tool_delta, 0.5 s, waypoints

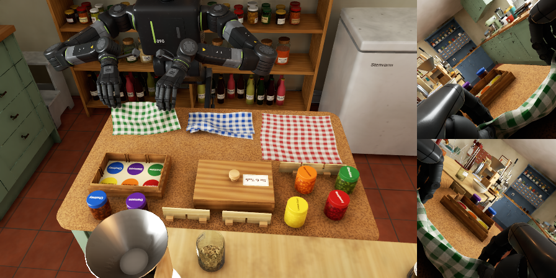R -350 649 950, 7 91 -42, 15 -42 -89, 0, tips 16 45 122, 22 58 125, 4 58 125, -12 54 122, -28 55 109. L -182 650 928, -18 91 -38, 38 42 82, 0, tips 16 -44 122, 19 -59 125, 4 -57 125, -13 -52 122, -28 -54 109. Base. Camera 1590, -2 66 75, 100 3 0

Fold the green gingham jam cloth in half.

R489546477506501498500t503522489i499485494m500493497r500501500l500501500 L489457476493499497500t503478489i501517493m500507497r500500500l500500500 B500500500
